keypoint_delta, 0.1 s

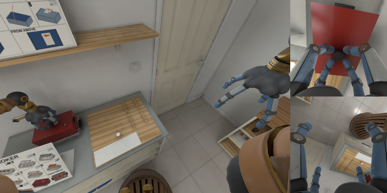R 436 379 300, 0 100 0, -99 0 -12, 195, tips 0 -110 179, 109 0 179, 0 109 179, -109 0 179. L -717 738 385, 0 100 0, -99 0 17, 44, tips 0 32 179, 31 0 179, 0 -32 179, -32 0 179. Base. Camera 909, 0 75 66, 100 0 0

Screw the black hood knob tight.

R500500500500500500500499500r500500500 L500500500506500475496500525t500500499i500500500m500500500r500500500 B500500500
